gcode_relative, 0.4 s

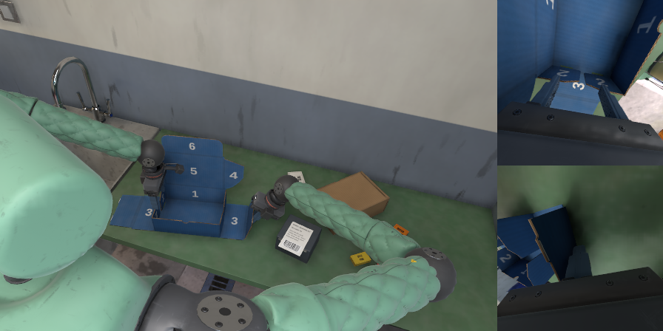R 714 -152 23, -9 50 -86, 15 -85 -50, 0. L 659 179 88, 0 1 -100, -98 -18 -1, 71. Base. Camera -113 -320 1111, 70 16 -70, 27 -96 4

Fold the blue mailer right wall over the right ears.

T1 G91 G1 X-0.9 Y5.4 Z24.7 A2.1 B0.5 C0.0 S25.7
T2 G91 G1 X0.0 Y0.0 Z0.0 A0.0 B0.0 C0.0 S72.6
